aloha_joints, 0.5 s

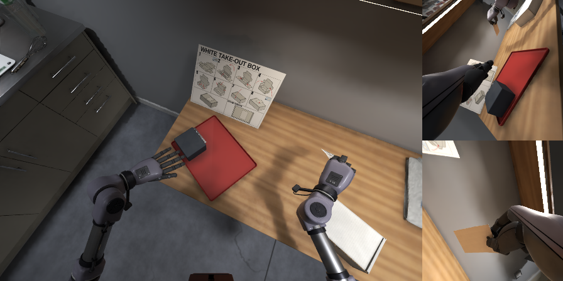R joints -35 28 117 -75 -55 73, 358 -469 221, 41 -76 -51, 71 -9 70, 0, tips 16 43 123, 21 55 125, 5 51 124, -12 43 56, -28 40 51. L joints -25 25 138 55 -60 -60, 357 199 144, 43 -14 -89, -30 91 -29, 29, tips 56 -104 74, 30 -143 97, 5 -153 102, -20 -144 97, -44 -122 85. Torso joints 601. Base. Head 0 69. Camera 217 0 808, 37 0 -93, 0 -100 0
[-0.431, 0.433, 2.407, 0.959, -1.055, -1.039, 0.30, 0.056, -0.104, 0.074, 0.030, -0.143, 0.097, 0.005, -0.153, 0.102, -0.020, -0.144, 0.097, -0.044, -0.122, 0.085, -0.607, 0.496, 2.045, -1.303, -0.959, 1.275, 0.00, 0.016, 0.043, 0.123, 0.021, 0.055, 0.125, 0.005, 0.051, 0.124, -0.012, 0.043, 0.056, -0.028, 0.040, 0.051, 0.601, 0.000, 0.000, 0.000, 0.000, 1.198]

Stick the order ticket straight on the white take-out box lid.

[-0.424, 0.439, 2.404, 0.962, -1.051, -1.037, 0.30, 0.056, -0.104, 0.074, 0.030, -0.143, 0.097, 0.005, -0.153, 0.102, -0.020, -0.144, 0.098, -0.044, -0.122, 0.085, -0.596, 0.486, 2.041, -1.306, -0.952, 1.270, 0.00, 0.017, 0.058, 0.117, 0.020, 0.045, 0.121, 0.005, 0.043, 0.120, -0.012, 0.043, 0.056, -0.027, 0.039, 0.051, 0.601, -0.114, -0.003, -0.201, 0.003, 1.199]
